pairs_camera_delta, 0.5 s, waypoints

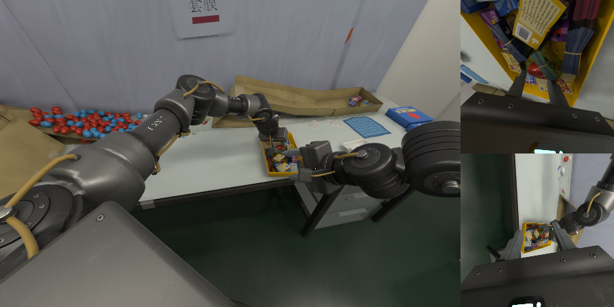R 167 32 507, -39 1 92, -33 -94 -13, 60. L 221 -46 851, 43 34 84, -87 -6 48, 42. Camera 594, 0 -72 -69

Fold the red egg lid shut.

R: position x=+0 y=+0 z=+0 | L: position x=-19 y=-26 z=-48
